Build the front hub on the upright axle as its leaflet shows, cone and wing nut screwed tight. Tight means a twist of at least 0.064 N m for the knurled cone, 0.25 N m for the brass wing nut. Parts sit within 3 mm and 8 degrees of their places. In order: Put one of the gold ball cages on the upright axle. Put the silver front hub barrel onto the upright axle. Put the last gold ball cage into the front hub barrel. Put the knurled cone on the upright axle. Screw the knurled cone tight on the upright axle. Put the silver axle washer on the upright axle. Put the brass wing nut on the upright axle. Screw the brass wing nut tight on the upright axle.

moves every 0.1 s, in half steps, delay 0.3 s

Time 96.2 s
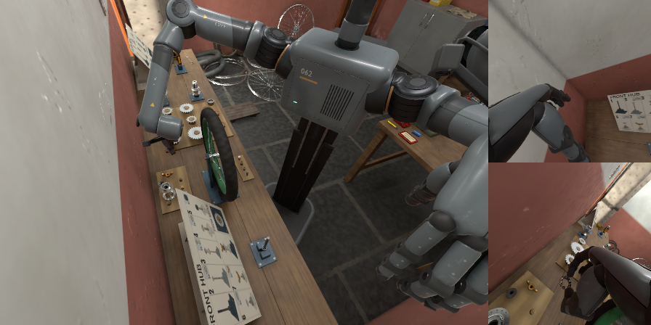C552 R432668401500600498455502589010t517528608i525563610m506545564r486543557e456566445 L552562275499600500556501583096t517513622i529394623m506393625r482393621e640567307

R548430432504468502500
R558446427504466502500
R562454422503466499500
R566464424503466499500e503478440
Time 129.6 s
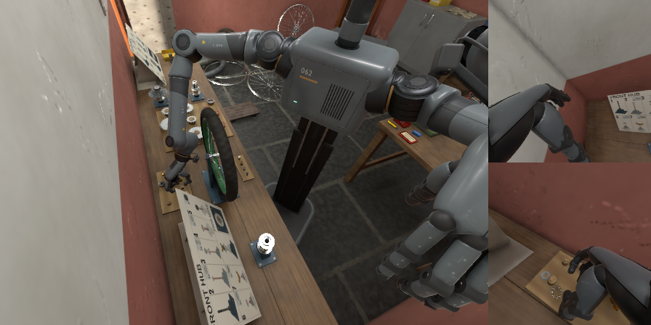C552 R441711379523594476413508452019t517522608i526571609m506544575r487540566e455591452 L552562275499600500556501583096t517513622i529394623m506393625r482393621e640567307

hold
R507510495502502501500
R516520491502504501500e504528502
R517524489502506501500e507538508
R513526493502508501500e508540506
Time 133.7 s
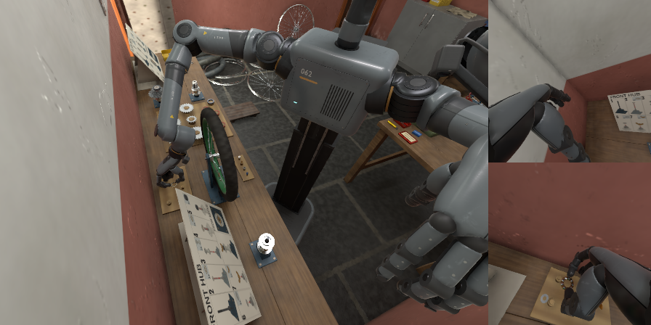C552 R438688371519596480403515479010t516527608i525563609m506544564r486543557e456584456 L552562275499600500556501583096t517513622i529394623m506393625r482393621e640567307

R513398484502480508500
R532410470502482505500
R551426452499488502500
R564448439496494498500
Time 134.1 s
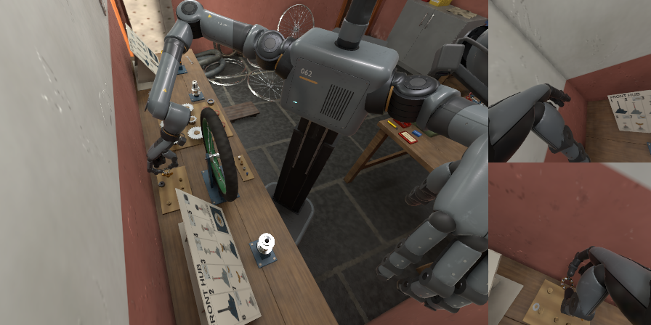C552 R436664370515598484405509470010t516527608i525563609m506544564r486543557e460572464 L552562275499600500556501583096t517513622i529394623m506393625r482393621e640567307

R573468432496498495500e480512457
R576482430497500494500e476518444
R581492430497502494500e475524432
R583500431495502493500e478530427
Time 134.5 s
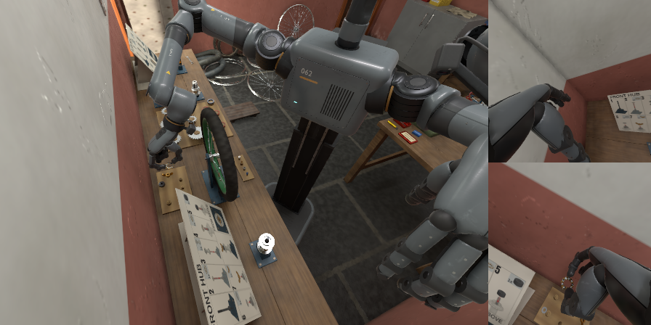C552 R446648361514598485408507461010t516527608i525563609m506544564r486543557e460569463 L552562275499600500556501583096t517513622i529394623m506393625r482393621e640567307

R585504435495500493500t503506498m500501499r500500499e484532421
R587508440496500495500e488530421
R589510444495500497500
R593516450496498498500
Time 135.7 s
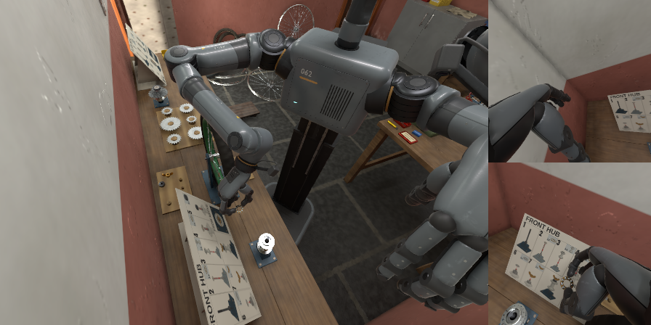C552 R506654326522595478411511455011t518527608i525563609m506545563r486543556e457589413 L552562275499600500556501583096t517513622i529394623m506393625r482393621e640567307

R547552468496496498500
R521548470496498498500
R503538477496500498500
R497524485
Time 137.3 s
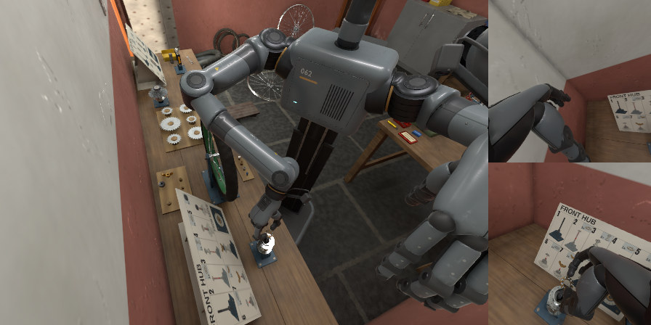C552 R528672315523594476415508448011t518527608i525563609m506545563r486543556e472591388 L552562275499600500556501583096t517513622i529394623m506393625r482393621e640567307

Re546426470
R502498501e552432471
Re561436471
Re566440474
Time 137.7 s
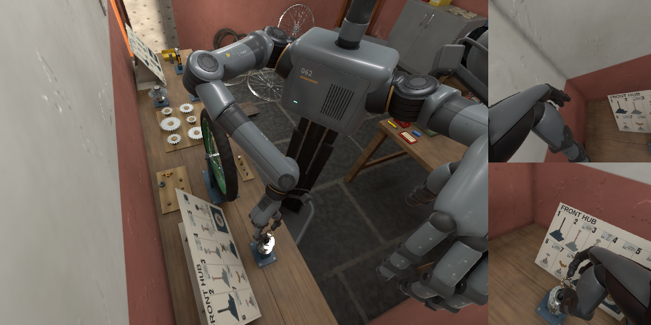C552 R528672315524594476415509448011t518527608i525563609m506545563r486543556e478574381 L552562275499600500556501583096t517513622i529394623m506393625r482393621e640567307

Re547458484
hold
hold
R497500501
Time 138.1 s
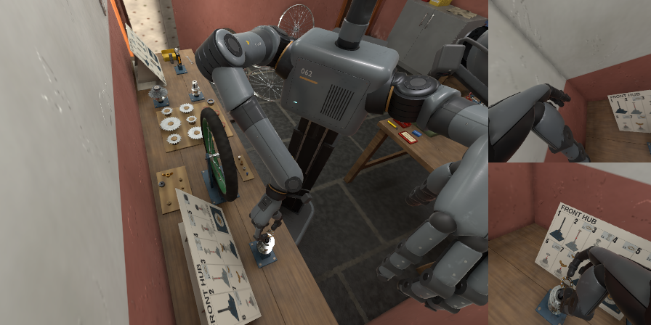C552 R528672315524594476415509448011t518527608i525563609m506545563r486543556e491560375 L552562275499600500556501583096t517513622i529394623m506393625r482393621e640567307

hold
R500502500
R502508501
R501518503
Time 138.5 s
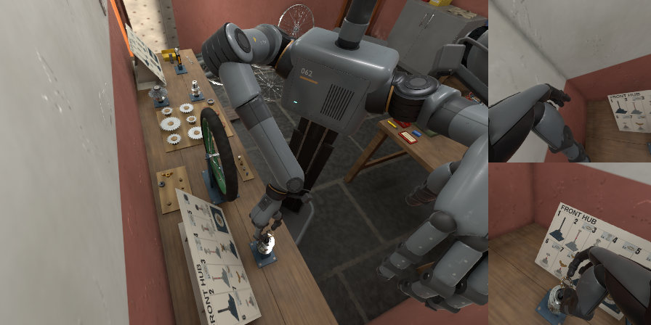C552 R528672315524594476415509448011t518527608i525563609m506545563r486543556e493558374 L552562275499600500556501583096t517513622i529394623m506393625r482393621e640567307

R498532504
R498540504
R499532502
R499520502
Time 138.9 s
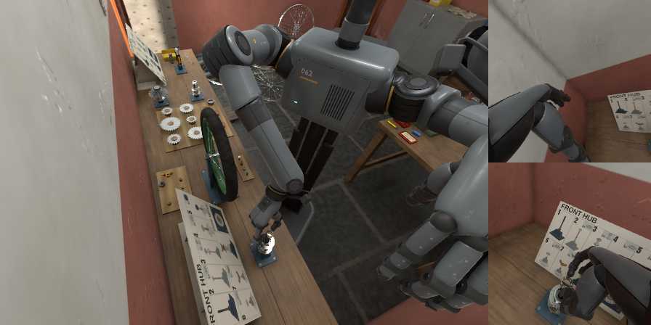C552 R528674315524594477415509448011t518527608i525563609m506545563r486543556e493559374 L552562275499600500556501583096t517513622i529394623m506393625r482393621e640567307

R500512500t501507497i500494498
R500508500
R497508501
R497508501
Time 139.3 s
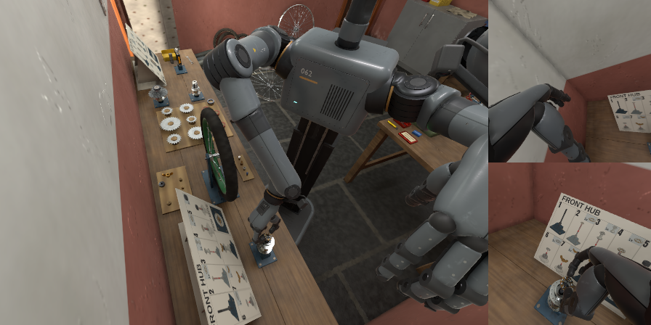C552 R527681316524594477415509448011t518527608i525563609m506545563r486543556e494564372 L552562275499600500556501583096t517513622i529394623m506393625r482393621e640567307

R498508499
R500508500
hold
hold
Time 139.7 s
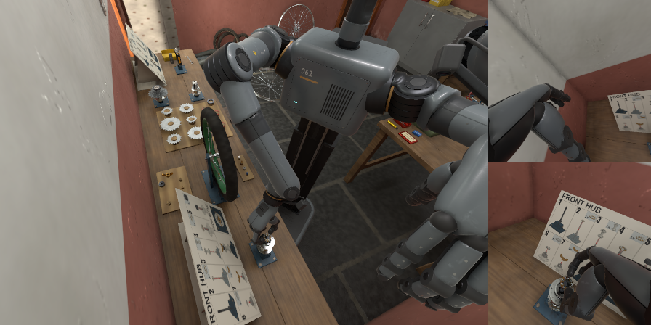C552 R527683316524594477415509448011t517527608i525564609m506545563r486543556e494566372 L552562275499600500556501583096t517513622i529394623m506393625r482393621e640567307

hold
R500506500
R500510500
R500514500
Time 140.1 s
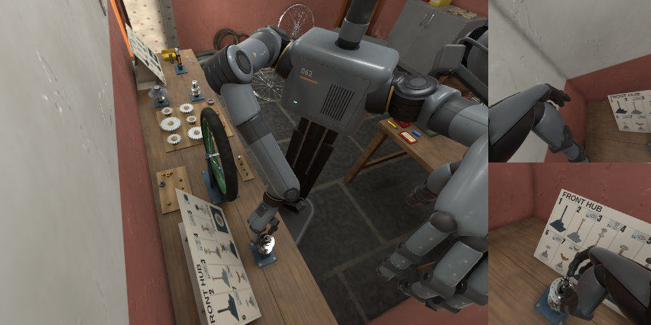C552 R527684316524594477415509448010t517527608i525563609m506545563r486543556e494567371 L552562275499600500556501583096t517513622i529394623m506393625r482393621e640567307

R497516501
R497514501
R497508501
hold
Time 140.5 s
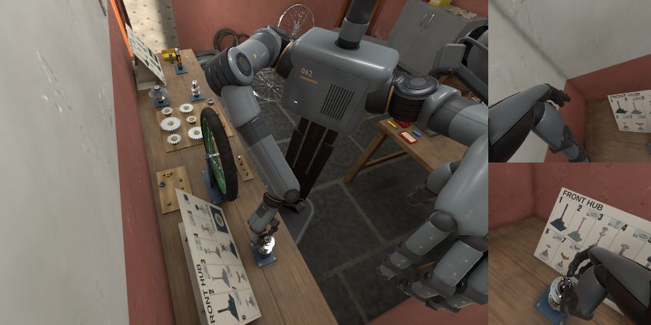C552 R527686316524594477415509448010t517527608i525563609m506545563r486543556e495569371 L552562275499600500556501583096t517513622i529394623m506393625r482393621e640567307

hold
Rt501504498i500495498
Rt500501499i500498499
R500500500t500499500i500501500
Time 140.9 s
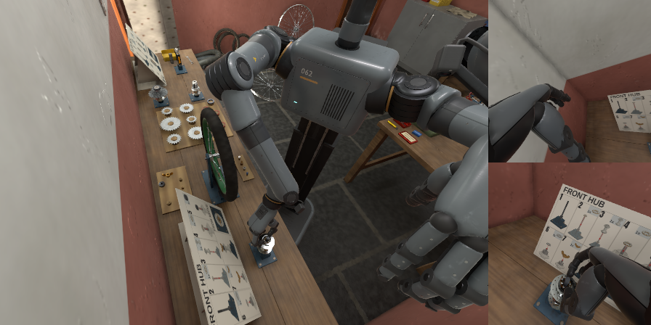C552 R527688316524594477415509448010t517527608i525563609m506545563r486543556e495570370 L552562275499600500556501583096t517513622i529394623m506393625r482393621e640567307

Rt500498500i500502500
Rt500497500i500503500
Rt500494500i501507500m500499504r500499504
Ri501507499m500498507r500499505
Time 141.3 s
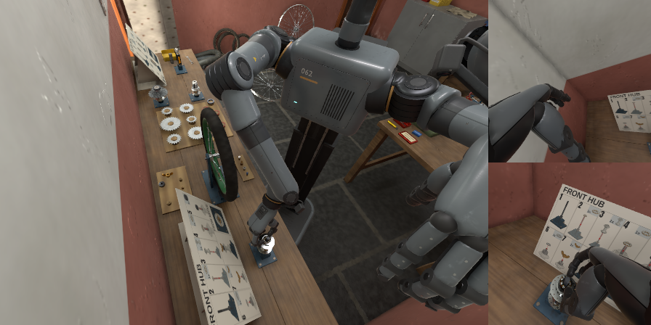C552 R527688316524594477415509448011t518527608i525563609m506545563r486543556e495570370 L552562275499600500556501583096t517513622i529394623m506393625r482393621e640567307

Ri501505500m500498507r500499505
Rm500500506r500499505
Ri500501500m500501505r500499505
Rr500499504
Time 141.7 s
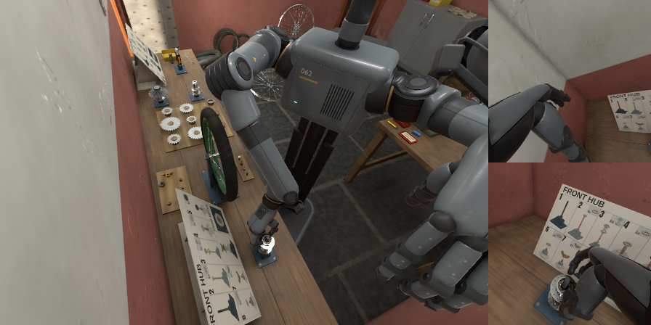C552 R527688316524594477415509448019t517521608i526570609m506544567r487542560e495570370 L552562275499600500556501583096t517513622i529394623m506393625r482393621e640567307

R499494502
R500486500502500501500
R501474498509498509500
R504464497516498517500
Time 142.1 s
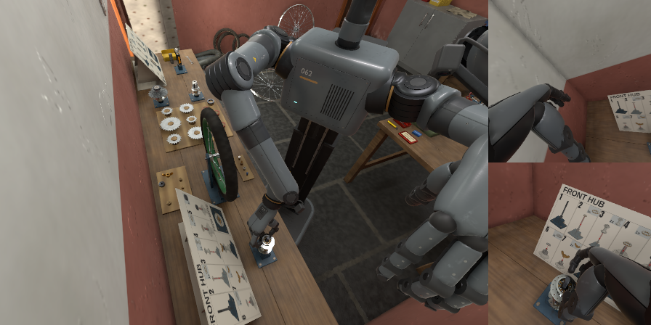C552 R527688316524594477415509448021t517521608i526572609m506544574r487540566e495570370 L552562275499600500556501583096t517513622i529394623m506393625r482393621e640567307

R505458498520500522500
R506456497523500521500
R505462496523498521500
R502470496519498519500
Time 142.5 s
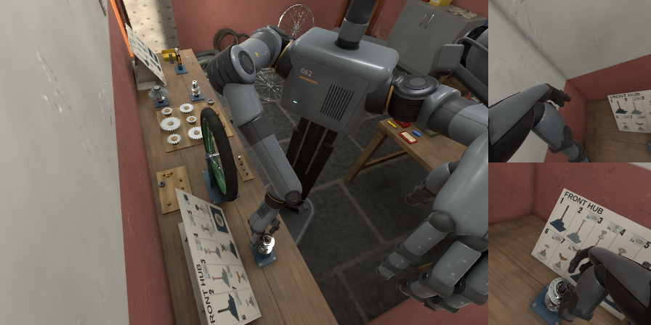C552 R527683316518597482415506448021t517521608i526572609m506544575r487540566e497566370 L552562275499600500556501583096t517513622i529394623m506393625r482393621e640567307

R503484499512500511500
Re511498497
hold
hold
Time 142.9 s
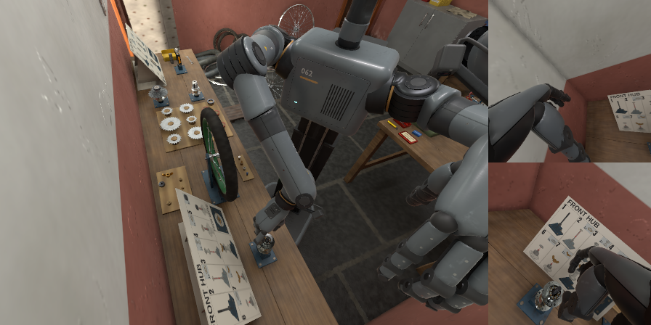C552 R527675316502600498415500448021t517521608i526572609m506544575r487540566e502561369 L552562275499600500556501583096t517513622i529394623m506393625r482393621e640567307

hold
Rt500498504i500504506m500500505
Rt499490512i501514514m500505523
Rt499477515i502526514m500527542
Rt500473510i502527507m500552542
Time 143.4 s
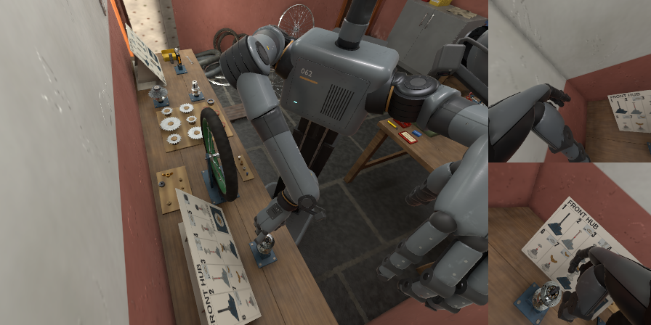C552 R527674316500600500415500448021t517521608i526572609m506544575r487540566e504561369 L552562275499600500556501583096t517513622i529394623m506393625r482393621e640567307

Rt501478502m500554524
Rm500533506
Rm500516499
Ri500501500
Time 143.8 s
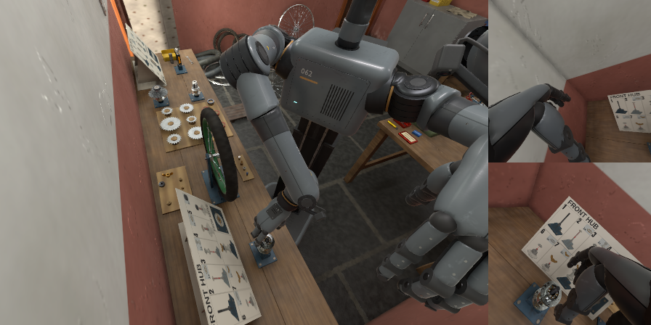C552 R527674316500600500415500448070t516499624i528600625m506570619r487540566e504561369 L552562275499600500556501583096t517513622i529394623m506393625r482393621e640567307

R500496500t500502501i499493502m500497500
R499474502497502501500t500507501i499487501m500489500
R495448504496506500500t500512502i499486501m500488500
R475432509496510500500t500513501i499490499m500488500
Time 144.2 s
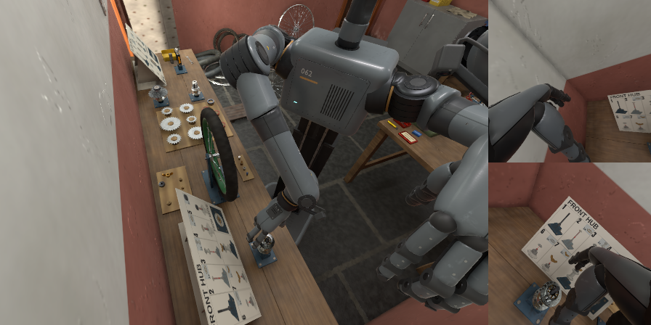C552 R527674316500600500415500448096t517488622i529606623m506606625r487540566e504561369 L552562275499600500556501583096t517513622i529394623m506393625r482393621e640567307

R451426519496514500500i499490500m500488500
R432426525496516498500i499488500m500488500
R420432530498518499500t499504498i499488500m500488500
R413440531500518500500t499509500i500495500m500495500
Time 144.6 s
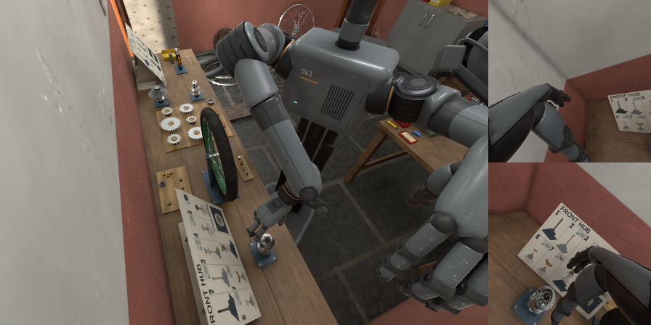C552 R525665316500600497412499452076t517499625i528590625m506593625r487540566e501554372 L552562275499600500556501583096t517513622i529394623m506393625r482393621e640567307

R413444531502518501500t500511500i500496500m500495500
R412450537501518498500t500511500m500496500e458464566
R413460544501520498500t500502500i500496500
R413474553501524498500t501512498i499492498m500492498r500500498
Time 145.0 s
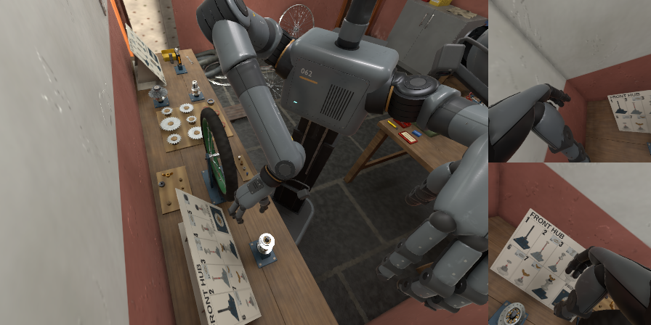C552 R509650322500600495407498464055t517507624i526577625m506579625r487540566e490543384 L552562275499600500556501583096t517513622i529394623m506393625r482393621e640567307

R413486560502524496500t500503500i500500499m500499500r500500501
R415496566503526495500t500508499i500498500m500497499r500500499
R417506569503528495500t499498501i500504501m500503501r500500501e450518571
R421516571503528495500e446536575
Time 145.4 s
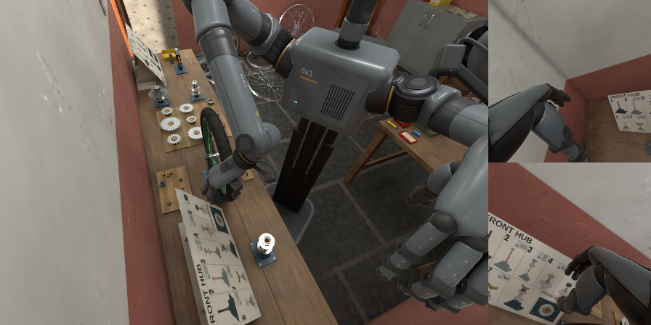C552 R489641332501600495402500479039t517517624i526572624m506573624r487540566e480536400 L552562275499600500556501583096t517513622i529394623m506393625r482393621e640567307

R429520569503526495500e453538570
R458514545504516497500e475522543
R488504514m500501500
hold
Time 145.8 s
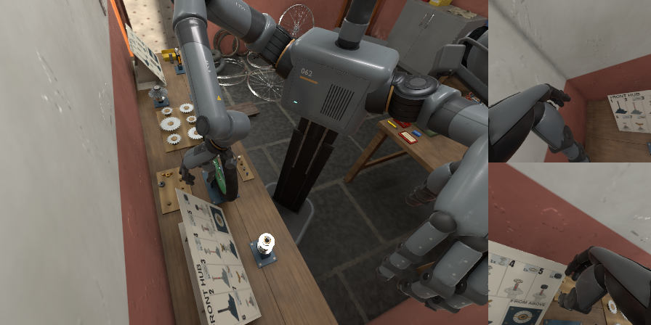C552 R471642346504600496400504499037t517520624i526574624m506573624r487540566e469540416 L552562275499600500556501583096t517513622i529394623m506393625r482393621e640567307

hold
R501498498
R494502506500502500500
R468514535501512498500e479524534
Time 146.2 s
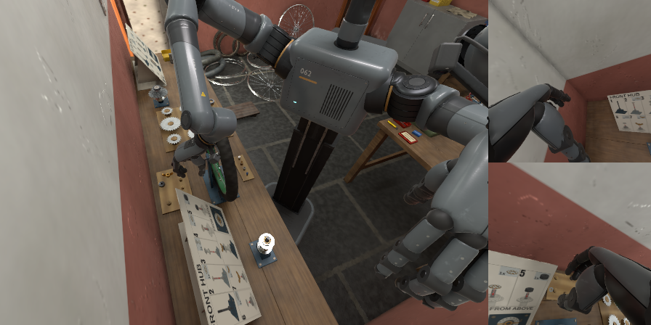C552 R465643352506600497400506506039t516519624i526574625m506575625r487540566e466543421 L552562275499600500556501583096t517513622i529394623m506393625r482393621e640567307

R443528565503522495500e469538563
R433536578502528492500e473544572
R432540579504528493500e481538565
R435542574505528496500e486536556
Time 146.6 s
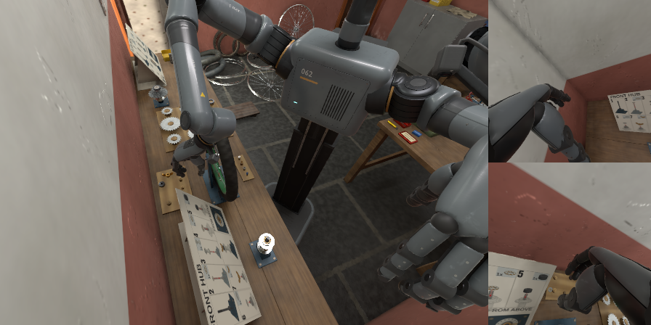C552 R463644355505600498401506510039t516519624i526574625m506575625r487540566e464545424 L553562275499600500556501583096t517513622i529394623m506393625r482393621e640567307

R436546572505528496500e489536551
R437550571506528497500
R437556566507526499500
R439562558505526503500
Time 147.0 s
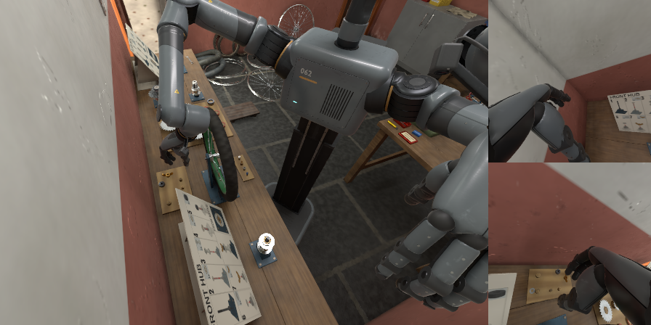C552 R448653372510599498405510531039t516519624i526574625m506575625r487540567e459554439 L552562275499600500556501583096t517513622i529394623m506393625r482393621e640567307

R441570550506524506500e489536492
R447582535507522508500
R455592521507520513500
R464596503505514516500
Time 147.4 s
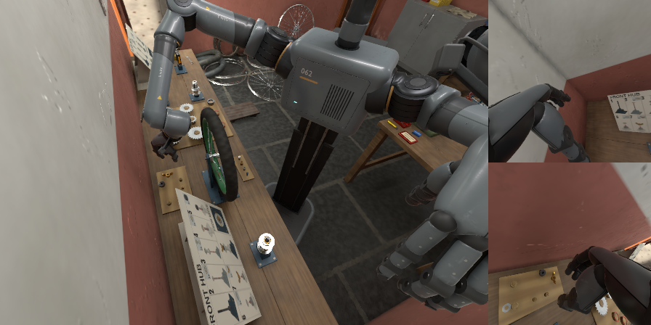C552 R435665386511599501414509550039t516519624i526574625m506575625r487540567e457560443 L552562275499600500556501583096t517513622i529394623m506393625r482393621e640567307

R470598493502510517500
R474592489501502514500
R476582489498496508500
R479560493493486501500
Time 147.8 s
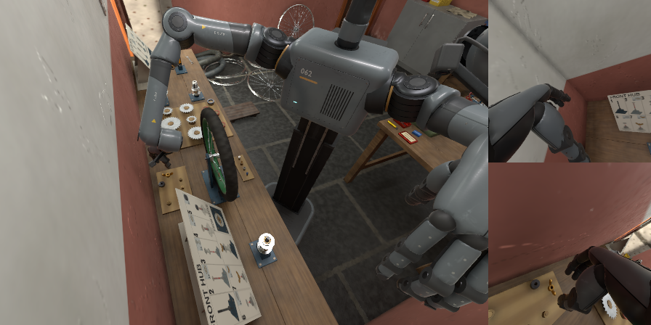C552 R424685392503600504422500562039t516519624i526575625m506575625r487540567e454572432 L552562275499600500556501583096t517513622i529394623m506393625r482393621e640567307

R482540495491480495500
R490520497493486496500
R496504498496494498500
hold
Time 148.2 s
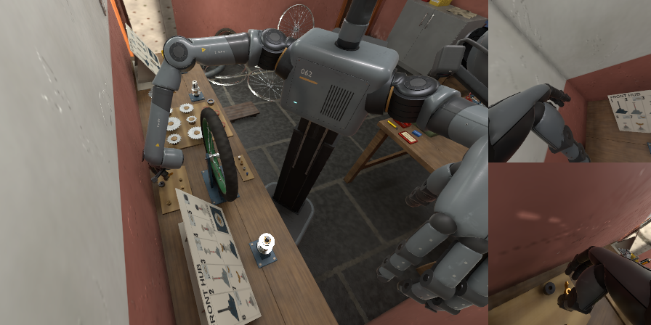C552 R418703390498600503420496560039t516519624i526575625m506575625r487540567e455584423 L552562275499600500556501583096t517513622i529394623m506393625r482393621e640567307

hold
hold
hold
hold
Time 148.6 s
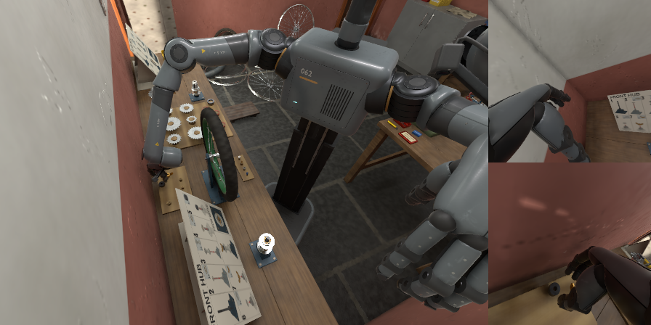C552 R417706389500600500416500555039t516519624i526575625m506575625r487540567e454585424 L552562275499600500556501583096t517513622i529394623m506393625r482393621e640567307

R496522495
R491542491
R495544493
R496532498
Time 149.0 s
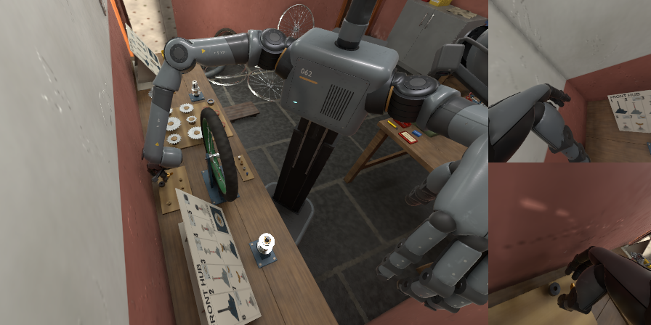C552 R417706389500600500416500555039t516519624i526575625m506575625r487540567e454585424 L552562275499600500556501583096t517513622i529394623m506393625r482393621e640567307

R500522500
R500516500
R502510501
R500506500
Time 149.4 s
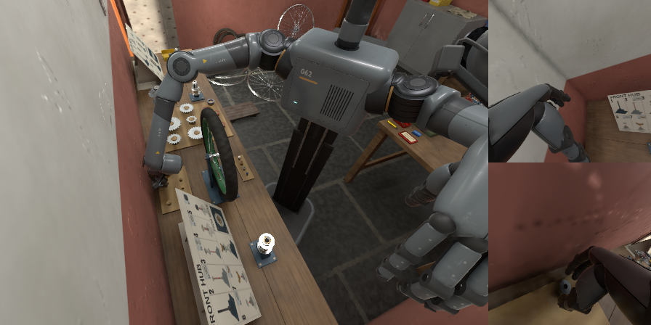C552 R415715388500600500416500555039t516519624i526575625m506575625r487540567e456593420 L552562275499600500556501583096t517513622i529394623m506393625r482393621e640567307

hold
hold
Rt501504500i500498500m500497500
Rt501507500i500495500m500495500
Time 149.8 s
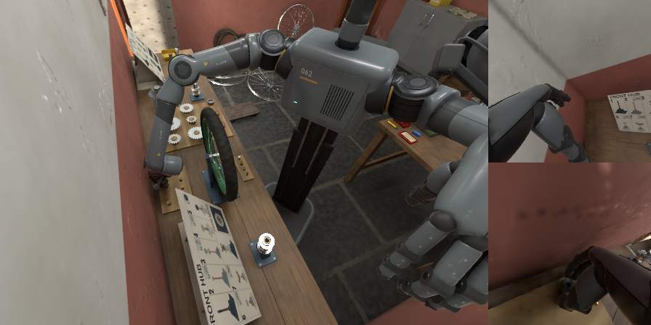C552 R416717388500600500416500555039t516519624i526575625m506575625r487540567e456595419 L552562275499600500556501583096t517513622i529394623m506393625r482393621e640567307

Rm500495500
Rt500506500i500495500m500495500
Rt500505500i500495500m500495500
Rt500505499i500495500m500495500
Rt500506499i500495500m500495500
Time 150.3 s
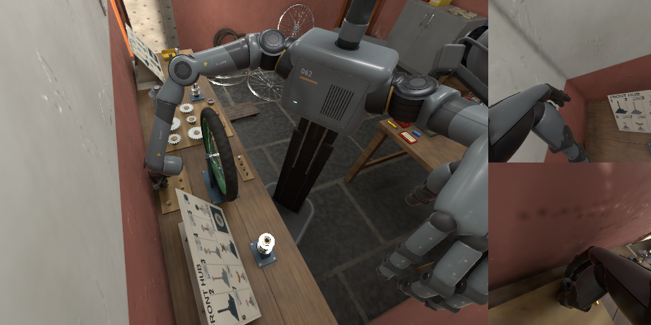C552 R416717388500600500416500555030t517524624i526570625m506571625r487540567e456595419 L552562275499600500556501583096t517513622i529394623m506393625r482393621e640567307

Rt500501500i500499500m500495500
Ri500501500m500497500
Rt501507498i500497499m500498499
Rt501513496i499493498m500496497r500500497
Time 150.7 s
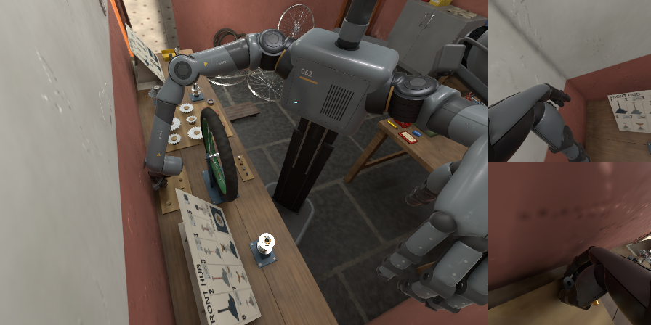C552 R416717388500600500416500555021t517528624i525566625m506565625r487540567e456595419 L552562275499600500556501583096t517513622i529394623m506393625r482393621e640567307

Rm500496498
Rt501511497m500495498r500500497
Rr500500497
Rr500500497
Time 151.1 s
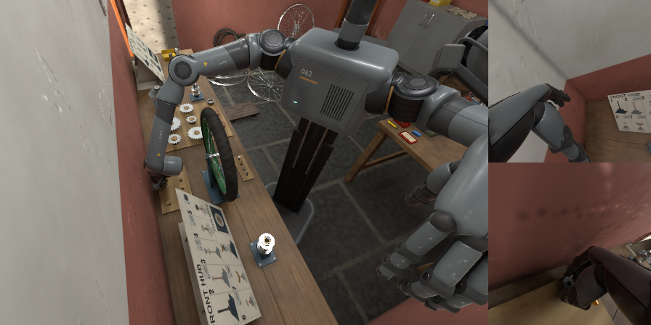C552 R416717388500600500416500555019t517529623i525566625m506564625r487540566e456595419 L552562275499600500556501583096t517513622i529394623m506393625r482393621e640567307

Rr500500497
hold
R500498500r500501497
R502486501
